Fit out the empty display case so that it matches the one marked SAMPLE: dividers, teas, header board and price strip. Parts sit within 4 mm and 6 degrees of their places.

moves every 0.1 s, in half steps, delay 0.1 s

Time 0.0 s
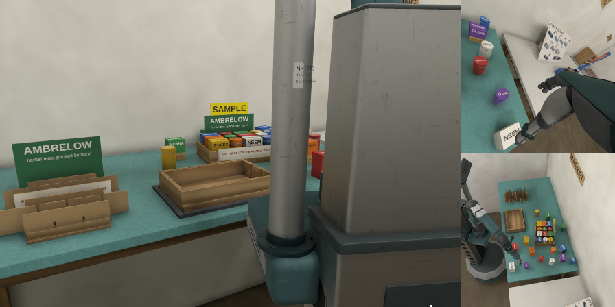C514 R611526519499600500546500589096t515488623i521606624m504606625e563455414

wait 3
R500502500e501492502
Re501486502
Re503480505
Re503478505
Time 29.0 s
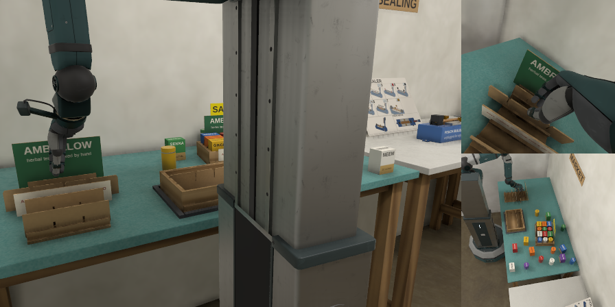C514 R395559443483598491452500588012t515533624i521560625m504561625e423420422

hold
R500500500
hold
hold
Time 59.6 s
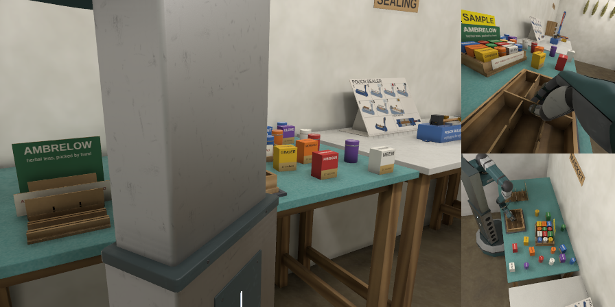C514 R489568464481585550588492547000t516541623i521556625m504556624e495449458

R500474500m500502500
R498454507t500498500
R486456544504492500500t500496501i500501501m500502501
R473470587509484501500t500495501i500502501m500502501
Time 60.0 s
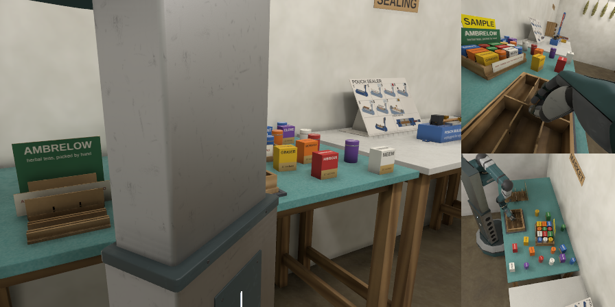C514 R489563465481585550588492547004t516539623i521558624m504558624e495444459

R464486616510482503500m500502501
R461496624510482505500t500497501i500502500m500502501
R464498616510486505500
R469498599510488503500
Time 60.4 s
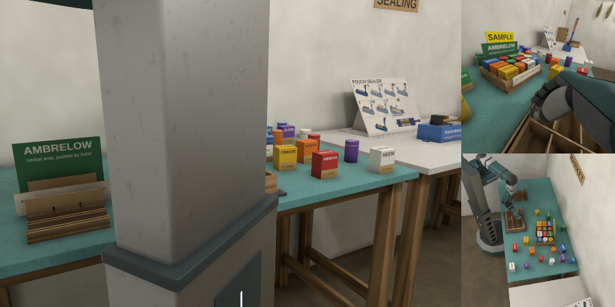C514 R482559486473581552582491557011t515534624i521560625m504560625e483437465

R476498573507492502500
R482500549505496502500
R490500525
R496500508
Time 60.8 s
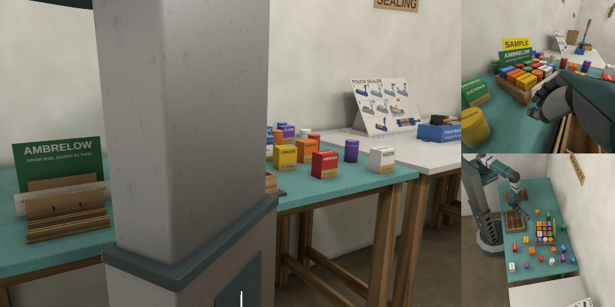C514 R477559503468577555578489561013t515533625i521561625m504561625e476436467

R500498500500500500500
hold
R500500500
B499500504
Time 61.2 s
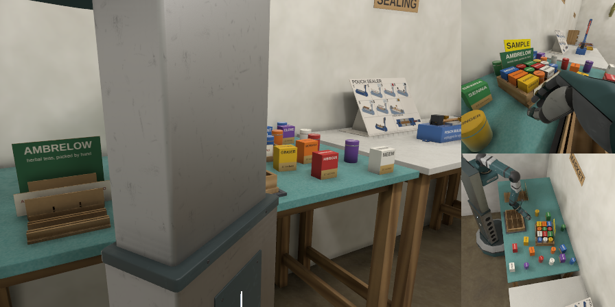C514 R476559504467577555578489561013t515533625i521561625m504561625e476436468

B496500511
B493500520
B490500528
B488500535
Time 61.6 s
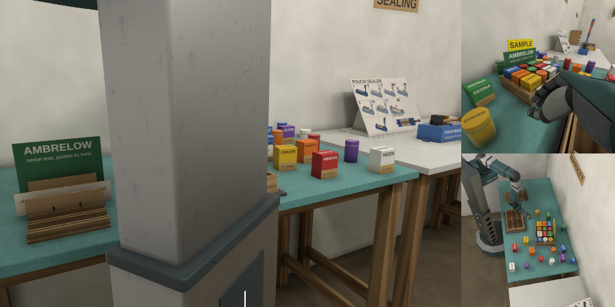C514 R474559504466577554576489564013t515533625i521561625m504561625e474436467

R498500501 B485499543
B483499550
B481499556
B479499560
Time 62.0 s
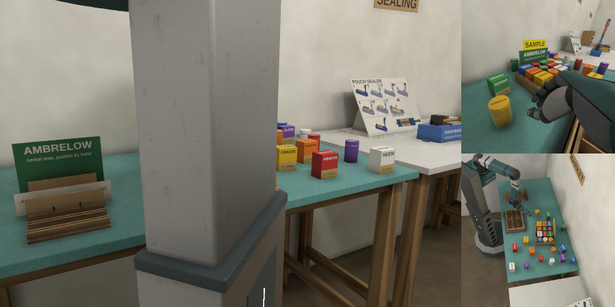C514 R463559501459577549568489573013t515533625i521561625m504561625e468436465

B476499567
B474498572
R500500498 B473498578
B473498580
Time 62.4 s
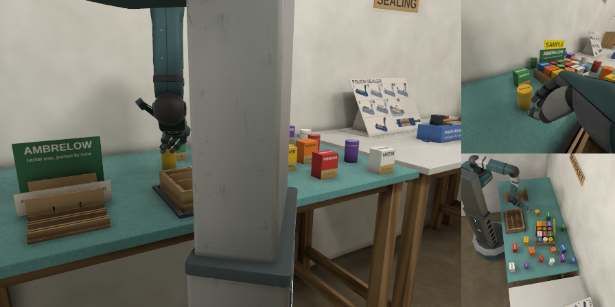C514 R448559494451577541553489584013t515533625i521561625m504561625e461436459

R498500500 B472498581
B471498584
B470497585
B470497587
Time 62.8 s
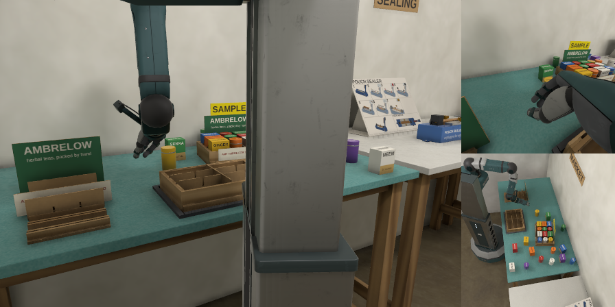C514 R432559481442577528531489594013t515533625i521561625m504561625e452436450

B471497584
B471498582
B472498580
B473498579
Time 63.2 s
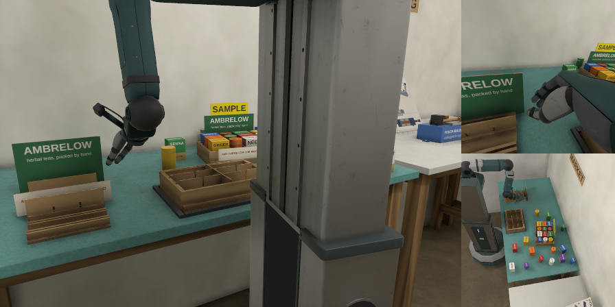C514 R419559464437577512506489599013t515533625i521561625m504561625e446436439

B474498576
B475498571
B477498565
R500500500 B479498560
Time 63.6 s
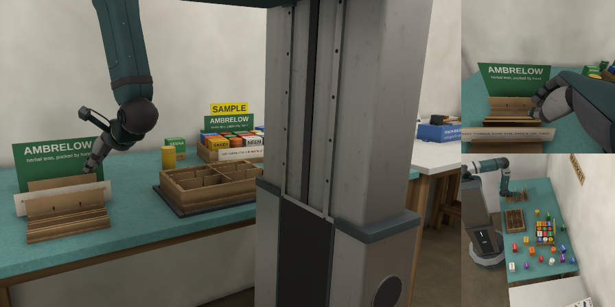C514 R411559446436577498484489598013t515533625i521561625m504561625e443436429

B482498554
B484498547
B486499540
R500500500 B489499532
